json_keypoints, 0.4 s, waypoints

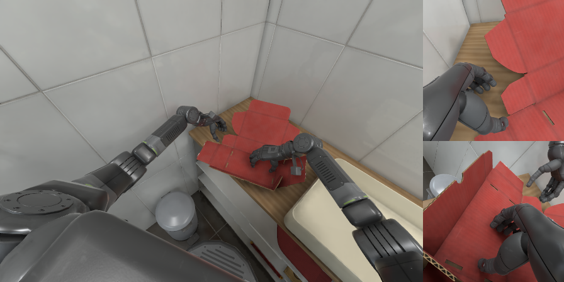R 493 -33 817, 1 1 -100, 1 100 1, 60, tips 16 8 125, 21 83 126, 5 84 125, -13 85 122, -27 87 110. L 585 193 843, -5 -46 -89, -99 10 0, 60, tips 15 -10 124, 21 -84 125, 4 -84 125, -12 -85 122, -27 -87 109. Base. Head 22 50. Camera 64 30 1449, 59 24 -77, 38 -93 0
{"right": {"points": [492.4, -33.7, 937.5, 492.7, -73.1, 817.3, 493.7, 7.1, 817.7], "thumb": [15.5, 8.2, 124.8], "index": [21.3, 82.9, 125.8], "middle": [4.6, 83.9, 125.4], "ring": [-12.8, 84.5, 121.7], "little": [-27.4, 87.3, 109.7]}, "left": {"points": [590.9, 248.1, 949.2, 545.5, 196.9, 842.8, 624.9, 188.6, 842.9], "thumb": [14.6, -9.5, 124.3], "index": [20.8, -84.3, 125.4], "middle": [4.0, -84.5, 125.2], "ring": [-12.4, -85.0, 121.6], "little": [-27.5, -87.0, 109.1]}, "base": [0.0, 0.0, 0.000], "head": [0.385, 0.874]}

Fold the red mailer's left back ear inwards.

{"right": {"points": [491.1, -34.9, 927.7, 491.1, -67.3, 807.7, 491.8, -2.1, 807.8], "thumb": [15.7, 14.6, 124.9], "index": [20.4, 80.3, 125.8], "middle": [3.7, 82.2, 125.4], "ring": [-12.8, 84.7, 121.7], "little": [-27.3, 87.3, 109.7]}, "left": {"points": [552.4, 224.7, 954.5, 507.3, 173.5, 848.0, 586.9, 165.4, 848.2], "thumb": [14.5, -9.5, 124.3], "index": [20.8, -83.9, 125.4], "ring": [-12.4, -84.8, 121.6], "little": [-27.1, -87.2, 109.4]}, "head": [0.387, 0.874]}
